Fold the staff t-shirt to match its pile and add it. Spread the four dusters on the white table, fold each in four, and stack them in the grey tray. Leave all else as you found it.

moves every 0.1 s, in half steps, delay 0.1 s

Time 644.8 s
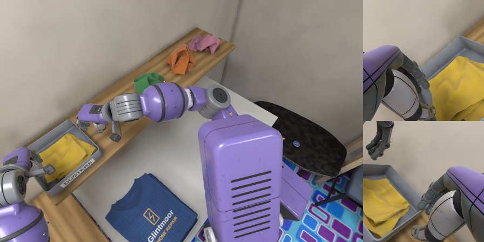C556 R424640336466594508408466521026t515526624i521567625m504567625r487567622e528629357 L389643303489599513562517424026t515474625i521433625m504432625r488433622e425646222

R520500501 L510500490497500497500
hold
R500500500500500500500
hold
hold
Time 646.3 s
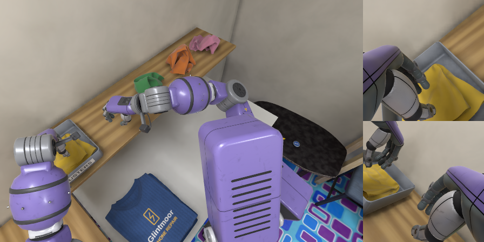C556 R443640345467594509409465525026t515526624i521567625m504567625r487567622e544632365 L398651323498600502568503427026t515474625i521433625m504432625r488433622e428644242

R518500513 L506540524e500516506
R511500506e513496502 L504534510
R507500502 L500530503
R507498502 L500528500
L501524501
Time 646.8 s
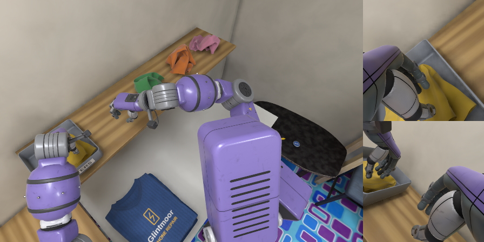C556 R447640348467594509410465526026t515526624i521567625m504567625r487567622e549632367 L400661329498600502569503427026t515474625i521433625m504432625r488433622e429649244

R504500502 L501524501
L500520500
L499512499
L499506499
hold
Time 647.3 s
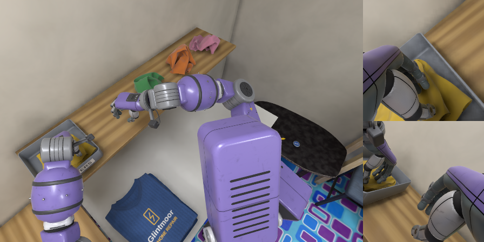C556 R448640348467594509410465525026t515526624i521567625m504567625r487567622e550632367 L400666329498600502569503427026t515474625i521433625m504432625r488433622e428652243

hold
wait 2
L501502501
L501506501
L501506501500498500500
L503504503500494500500
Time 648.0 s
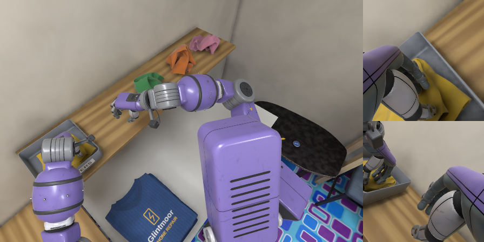C556 R448640348467594509410465526026t515526624i521567625m504567625r487567622e550632367 L400667329498600502569503427026t515474625i521433625m504432625r488433622e428652243

L507502507500492500500
L510502510500490500500
L510500510500490500500
L508500509500492500500
L506500506
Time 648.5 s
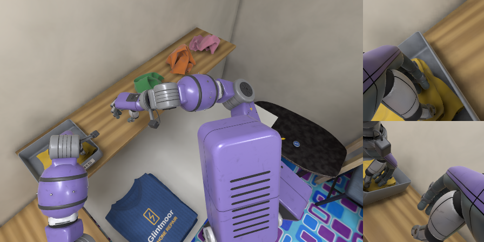C556 R448640348467594509410465526026t515526624i521567625m504567625r487567622e550632367 L402667331497600502574503433026t515474625i521433625m504432625r488433622e429652245

hold
L500502500
Li500499500
hold
L501502501500498500500
L504502504500496500500
L507502507500492500500
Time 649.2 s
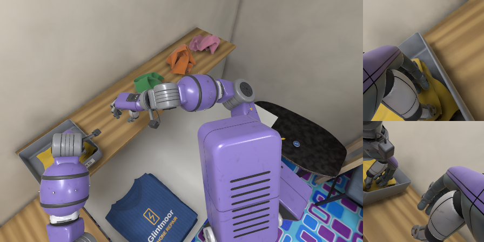C556 R448640348467594509410465525026t515526624i521567625m504567625r487567622e550632367 L402667331497600502575504434026t515474625i521433625m504432625r488433622e429652246

L508502509500490500500i500498501
L510500510501488499500
L510500510500490500500
L508500509500492500500
L507500507500494500500i500501499
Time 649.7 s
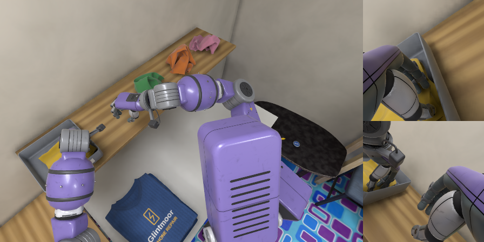C556 R448640348467594509410465526026t515526624i521567625m504567625r487567622e550632367 L404668333497600502581504441027t515474625i521431626m504432625r488433622e430652249

L503500503500496500500t500500499
hold
hold
L500500500
Lt501498500m500501500r500504500
Lt501492499i500503500m500502500
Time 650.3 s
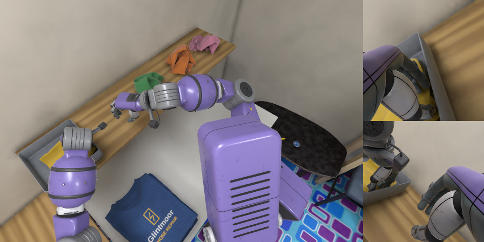C556 R448640348467594509410465525026t515526624i521567625m504567625r487567622e550632367 L405667334497600502582504443026t515474624i521432625m504432625r488433622e431652250

Lt501487497i500506499m500504499
L503502500i500507499r500502500
Lt500496499i500504499m500503499r500503500
Lt500502501i500501500m500501500
Lt500504502i500498501r500503500
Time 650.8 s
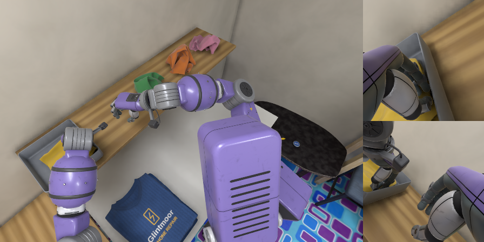C556 R448640348467594509410465526026t515526624i521567625m504567625r487567622e550632367 L405668334497600502582504443009t516462621i521439624m504437624r488438622e431652250

Lt500504502
Lt500504501
Lm500501501r500502500
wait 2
Lt500501501
Lt500503501i500498500m500498500r499497500
L500498500t500506501i500495501m500495500r499491500
Lt500508500i500493500m500493500r500490499
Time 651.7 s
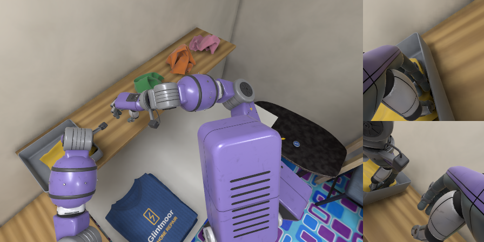C556 R448640348467594509410465526026t515526624i521567625m504567625r487567622e550632367 L405668334497600502582504443016t515469624i521437625m504437625r488441622e431652250

Lm500494500r500491500
Li500497500
Lr500497500
hold
hold
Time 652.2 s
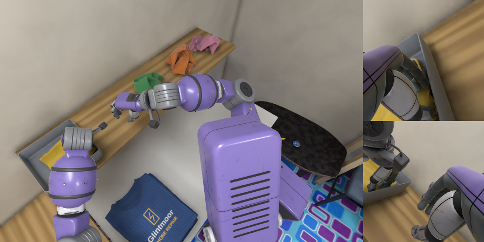C556 R448640348467594509410465526026t515526624i521567625m504567625r487567622e550632367 L405667334497600502582504443031t515476624i521430625m504430625r487429621e431652250

hold
L499498499
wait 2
L500496500
hold
L500494500
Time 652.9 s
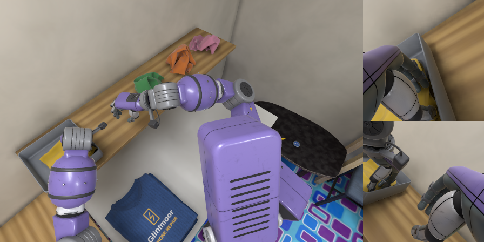C556 R448640348467594509410465526026t515526624i521567625m504567625r487567622e550632367 L405667334497600502582504443031t515476624i521430625m504430625r487429621e431651250

L499494499
L499490499
L499490499
L500486497
L500482497e501486499
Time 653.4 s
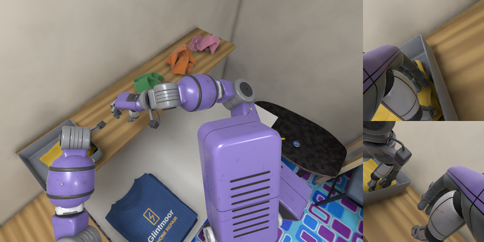C556 R448640348467594509410465525026t515526624i521567625m504567625r487567622e550632367 L405665334497600502582504443031t515476624i521430625m504430625r487429621e431650250

L500480497e501482499
L499480496
hold
hold
hold
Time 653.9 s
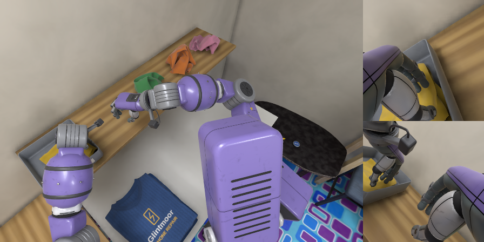C556 R448640348467594509410466526026t515526624i521567625m504567625r487567622e550632367 L405661333497600502582504443031t515476624i521430625m504430625r487429621e431647250

L497480494501504501500
L496460487503508503500
R500500500 L495440472504514507500
L494436459505520509500
L491438445507520507500
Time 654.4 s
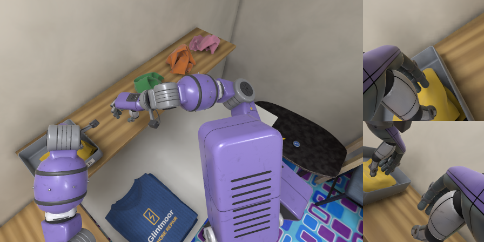C556 R448640348467594509410465526026t515526624i521567625m504567625r487567622e550632367 L404652329494600505578508437031t515476624i521430625m504430625r487429621e430645248

L489448433506518506500
L489458422506518506500
L491466418506518506500
L493476423506516506500e489506425
L494486439503512503500e495504436
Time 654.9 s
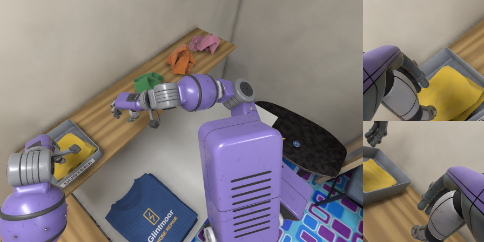C556 R448640348467594509410465525026t515526624i521567625m504567625r487567622e550632367 L401640311489599512565516426031t515476624i521430625m504430625r487429621e426644231

L498496469501506501500
L499500490
hold
hold
hold
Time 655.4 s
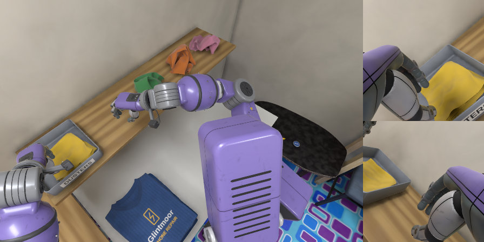C556 R448640348467594509410465526026t515526624i521567625m504567625r487567622e550632367 L401639305488598513562518424031t515476624i521430625m504430625r487429621e425645223

B500498500
B499494500
B498489500
B498484500
B498480500
B497476500
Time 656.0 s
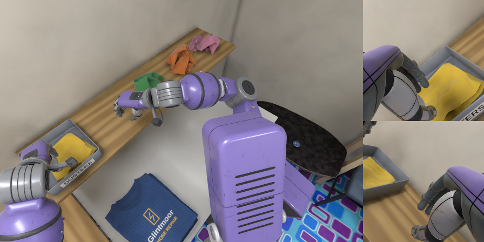C556 R451640351467594510410465525026t515526624i521567625m504567625r487567622e553632369 L404639307489598513562518424031t515476624i521430625m504430625r487429621e428645225

B496473499
B496470499
B495466500
B495464500
B495463500
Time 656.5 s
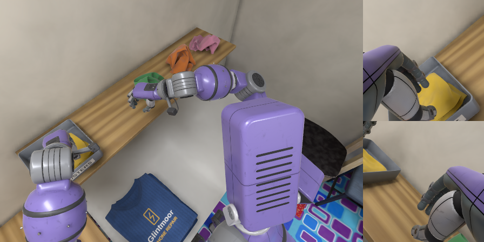C556 R462640360467594510410465526026t515526624i521567625m504567625r487567622e564632379 L415639317489598513562518424031t515476624i521430625m504430625r487429621e439645235

B495462499
B495460500
B495460500
B495460500
B495461499
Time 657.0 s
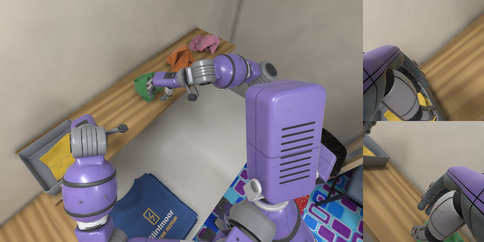C556 R477640374467594510410465526026t515526624i521567625m504567625r487567622e579632392 L430639331489598513562518424031t515476624i521430625m504430625r487429621e454645249

B495463499
B495465499
B495467500
B496470500
B497473500
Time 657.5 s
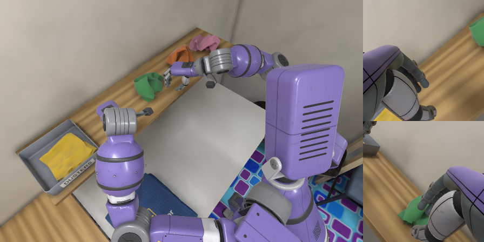C556 R492640387467594510410465526026t515526624i521567625m504567625r487567622e594632405 L444639344489598513562518424031t515476624i521430625m504430625r487429621e469645262

B497477500
B497481500
B498485500
B499489500
B499494500
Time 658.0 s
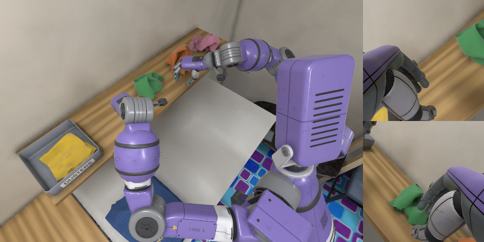C556 R501640395467594510410465526026t515526624i521567625m504567625r487567622e603632413 L453639352488598513562518424031t515476624i521430625m504430625r487429621e477645269

hold
hold
hold
hold
hold
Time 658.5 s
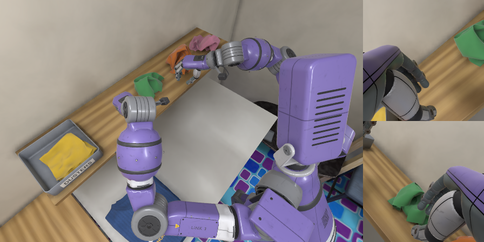C556 R502640395467594510410465526026t515526624i521567625m504567625r487567622e604632414 L454639352489598513562518424031t515476624i521430625m504430625r487429621e478645270

R497500508497506500500t500498500i500502500m500502500r500502500 L501500501500502500500
R491500514494512500500 L501500501501504501500
R485500522492518500500 L501500501501506501500
R482500531489524500500 L503500503503506500500
R479500533486528500500 L506500506503508500500
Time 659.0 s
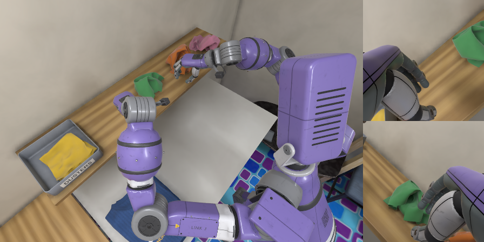C556 R500640398468594509412467534029t515524624i521569625m504569625r487569622e602632413 L454639353488598514560518422031t515476624i521430625m504430625r487429621e478645270

R481502535486528500500 L506502506501508501500
R481502532489528500500 L506502506501508501500
R479502533489528500500 L506502506501508501500
R479500531487528501500 L507502507504508502500
R481502532486528500500 L507502507504508502500
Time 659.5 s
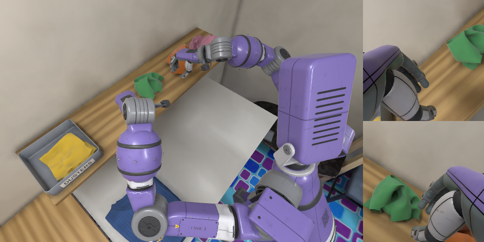C556 R495640407470595505423472558030t515524624i521569625m504569625r487569622e596630411 L456640354488598517554520418031t515476624i521430625m504430625r487429621e478646270

R481502532489526500500 L508502506501508501500
R479500531489526500500e475490485 L508500506501508501500
R481502529489528500500e474488484 L508500509503508500500
R481502529489528500500e469490482 L507502507503508500500
R479502528487526501500e469492482 L507502507504508502500
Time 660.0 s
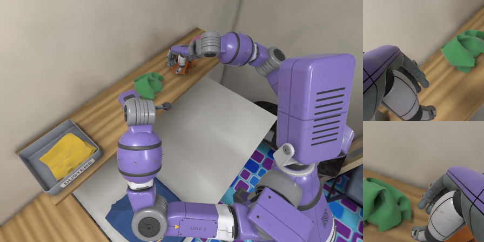C556 R490641415471596501440481578030t515524624i521569625m504569625r487569622e589629408 L458640356489597520548523415031t515476624i521430625m504430625r487429621e478648270

R481508529487526501500 L507506507503508503500
R481512529487528504500 L510500507504510502500
R481518529489528505500 L511502509504512502500
R479528528489528505500 L512502510504514502500
R479536528489528505500 L512502510504514502500
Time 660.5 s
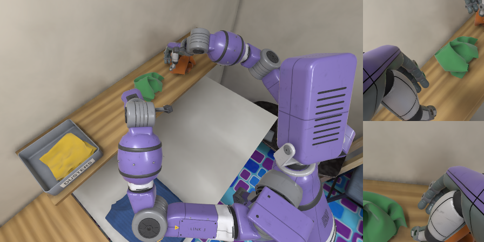C556 R485643422468595497461490592030t515524624i521569625m504569625r487569622e581628403 L460640358489596524540526412031t515476624i521430625m504430625r487429621e478649269

R481542526489526505500 L514502509504512502500
R482542525489526505500 L514504509504512502500
R485536519490522504500 L511504506504510502500
R488526514494516503500 L507502504504508502500
R494514508497508503500 L503500503
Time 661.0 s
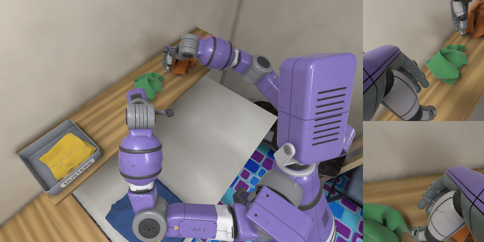C556 R480653428464593495483499599030t515524624i521569625m504569625r487569622e574633400 L463641361490595528530530409031t515476624i521430625m504430625r487429621e478652269

R497506503499504501500
L501500501
hold
hold
hold
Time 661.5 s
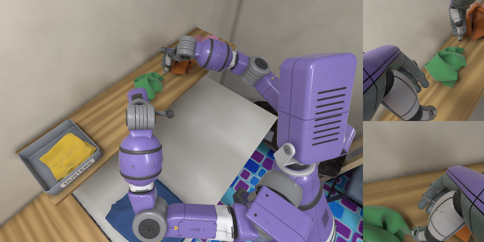C556 R479655429463593495488500599030t515524624i521569625m504569625r487569622e573633400 L464641361490595530528531409031t515476624i521430625m504430625r487429621e478652269

hold
R500498500
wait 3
R497506497
R494514497
R490524498
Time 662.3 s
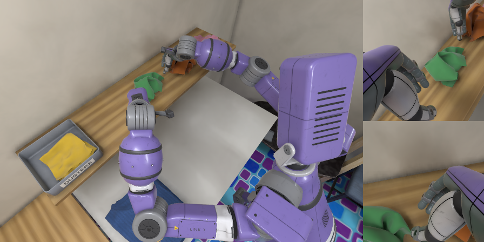C556 R479655429462593495488500599030t515524624i521569625m504569625r487569622e573633400 L464641361490595530528531409031t515476624i521430625m504430625r487429621e478652269

R487528498
R487532498
R487532498
R489532497
R487532495e494510497
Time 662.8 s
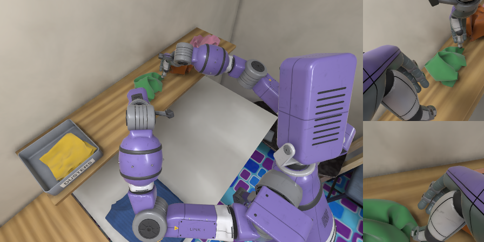C556 R476662429462593495487500599030t515524624i521569625m504569625r487569622e571637399 L464641361490595530528531409031t515476624i521430625m504430625r487429621e478652269

R489526497
R492518500
hold
hold
hold
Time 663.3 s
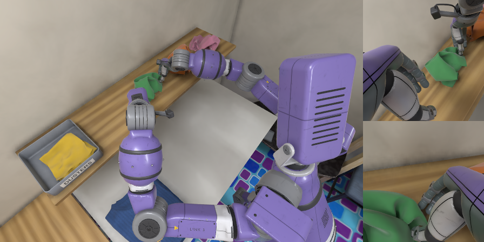C556 R474668428463593495487500599030t515524624i521569625m504569625r487569622e569639398 L464641361490595530528531409031t515476624i521430625m504430625r487429621e478652269

Rt500505500i500495500m500495500r500494500
hold
Rt500505500i500495500m500495500r500494500
Rt500504500i500495500m500495500r500494500
Rt500504500i500495500m500495500r500494500
Rt500504500i500495500m500495500r500494500
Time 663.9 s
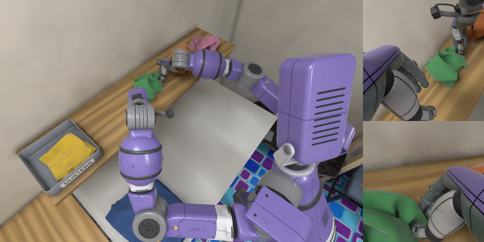C556 R474668428462593495487500599018t515530624i521563625m504563625r487562622e569639398 L464641361490595530528531409031t515476624i521430625m504430625r487429621e478652269

Rt500504500i500495500m500495500r500494500
Rt500504500i500495500m500495500r500494500
Rt500504500i500495500m500495500r500494499
Rt500504500i500494500m500495500r500494499
Rt500505500i500494500m500495500r500494500
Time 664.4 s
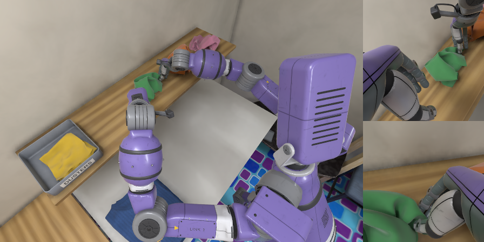C556 R474668428462593495487500599004t515536624i521555626m504555625r487552622e569639398 L464641361490595530528531409031t515476624i521430625m504430625r487429621e478652269

Rt500505500i500494499m500495500
Rt500506500i500494499m500495500
Rt500508499m500495499
Rt501511496i499492497m500497498
Rt503529488i498483493m501492496
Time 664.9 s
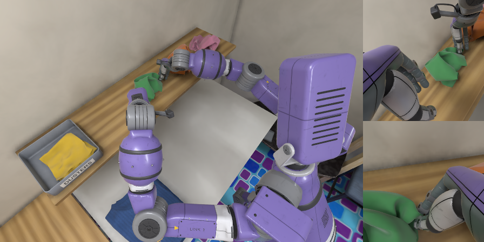C556 R474668428462593495487500599000t515537626i522551626m504549626r487547622e569639398 L464641361490595530528531409031t515476624i521430625m504430625r487429621e478652269

Rt506543476i496475487m502487492
Rt507547472i497472485m502486492
hold
hold
R499502499
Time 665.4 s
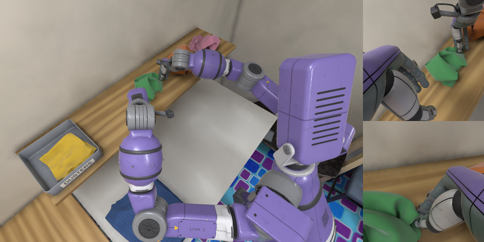C556 R474668428462593495487500599000t515540625i522550626m503547625r487547622e569639398 L464641361490595530528531409031t515476624i521430625m504430625r487429621e478652269

R501494499
R503482500
R507466502
R513456502
R517448500503494497500
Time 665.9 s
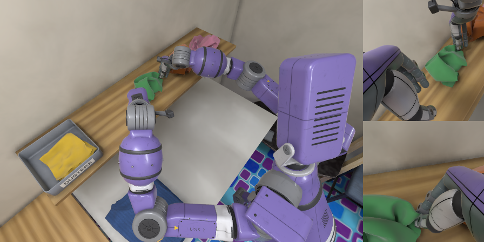C556 R475663428462593495487500599000t515540625i522550626m503547625r487547622e570638398 L464641361490595530528531409031t515476624i521430625m504430625r487429621e478652269

R518448499506484494500
R520448498510476493500
R521454496513472493500
R524452496513472493500e529476516
R526454492510472493500e534476512
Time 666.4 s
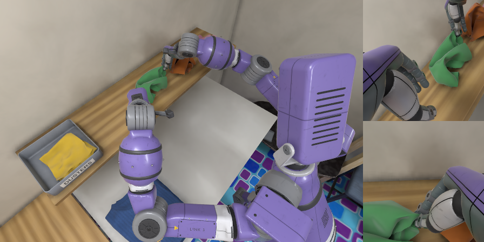C556 R480650428468595496470494595000t515540625i522550626m503547625r487546622e574632400 L464641361490595530528531409031t515476624i521430625m504430625r487429621e478652269

R529454489510470493500
R531460489512470492500t507545473
R529462489511474495500
R524472491509480495500
R516484496504488496500
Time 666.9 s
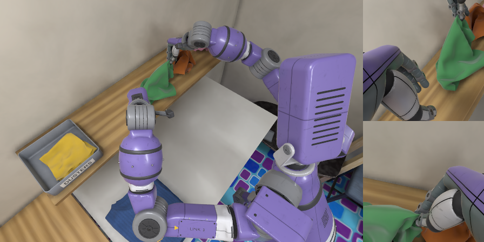C556 R488640425474596499448487584000t514542624i522551626m503548625r487546622e582627404 L464641361490595530528531409031t515476624i521430625m504430625r487429621e478652269

R506494497
R500500500500498500500
hold
hold
hold
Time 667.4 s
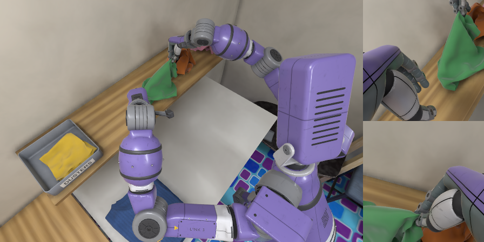C556 R489638425475597499444486582000t514542624i522551626m503548626r487546622e584627405 L464641361490595530528531409031t515476624i521430625m504430625r487429621e478652269

R500500500
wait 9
Rm503485491
hold
Lt500502500i500498500m500498500r500499500
R500500500500496503500 L506502506499498499500
R500500503501490504500 L511506514496496498500m500499500r500499500
R501502507501482507500 L522510526494496497500
R501502507500474511500 L529512536492494497500
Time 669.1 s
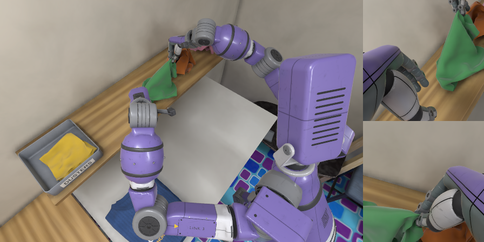C556 R489638425473596499441485579000t514542624i522550626m503549626r487546622e585627405 L465642363491596528530529409035t515478624i521428625m504428625r487428621e478652271

R501502507500472514500 L533516543492492497500
R501502507501472513500 L533518543492492497500
R500502508501470513500 L534520545492492497500
R500504508501470513500 L533520546490492496500
R500504508501474513500 L534522550490492496500e512486547
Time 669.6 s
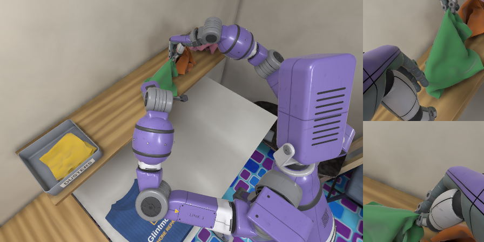C556 R489639427464593491425477561000t514543624i522550626m503549626r487546622e591634410 L474646373492598520537521410035t515478624i521428625m504428625r487428622e479650281

R500502508498474513500 L537524553490492496500
R500502506498476510500 L535524557490490496500
R500506508498478510500 L534530562490490496500
R500504508498480510500 L531530567490490496500
R500504508498480510500e503514503 L528532570489492494500
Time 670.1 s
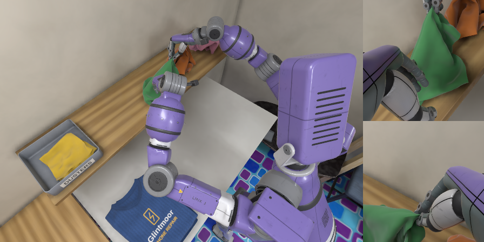C556 R489640428458589482416469544000t513543624i522550626m503549626r487546622e594639412 L483653388495599510545511411035t515478624i521428625m504428625r487428622e484647296

R500502506498484507500 L525532570489492494500
R498504504498488504500 L520534567490492496500
R497502503500490503500 L513530557493494496500
L507522543494496497500
R499500501500498500500 L502512523
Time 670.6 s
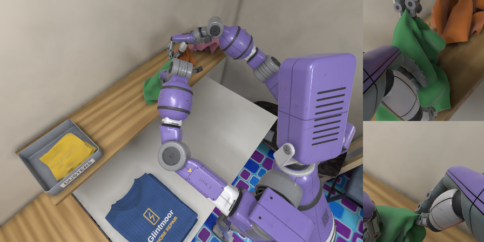C556 R488640430457587477412465533000t513543624i522550626m503549626r487546622e593642413 L488661404500600501551500414035t515478624i521428625m504428625r487428621e494645314

L500504508500498500500
hold
hold
hold
hold
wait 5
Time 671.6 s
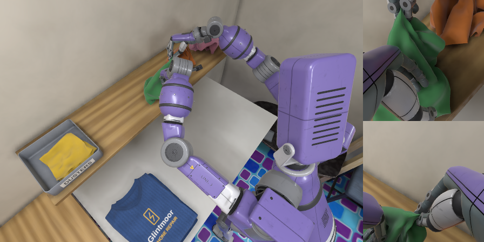C556 R488640430457587476412466533000t513543624i522550626m503549626r487546622e592642412 L489662406500600500552500415035t515478624i521428625m504428625r487428621e496645317

hold
hold
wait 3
L501502504
L503506509
L505512514
